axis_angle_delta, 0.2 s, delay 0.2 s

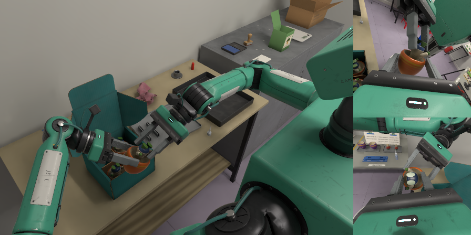R 435 184 336, 9 88 -47, 97 3 24, 47. L 455 213 310, -59 -69 -43, -80 45 38, 76. Base. Camera 31 467 906, 52 -52 -68, -68 -74 4

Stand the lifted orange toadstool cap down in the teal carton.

right position: 0.1 0.3 -0.3; rotation: 0.25 -0.09 -0.96 0.1; gripper: 2.0
left position: 0.0 0.0 0.0; gripper: 6.8
base: 0.0 0.0 0.0
